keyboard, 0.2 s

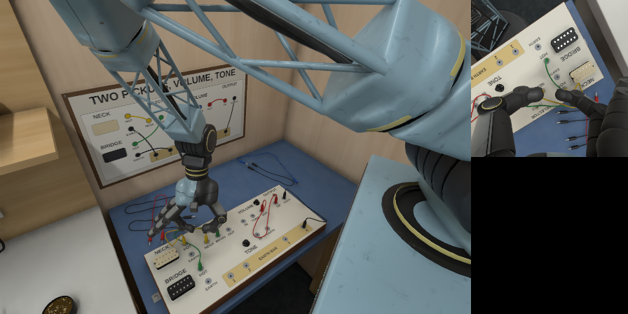R -97 594 455, -2 97 -25, -100 -2 0, 19, tips 0 -22 158, 30 124 158, 0 20 160, -30 125 157. Base. Camera 724, 1 59 81, 100 -2 0

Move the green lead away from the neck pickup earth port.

> a5 f6 s7 i6 q5 x1
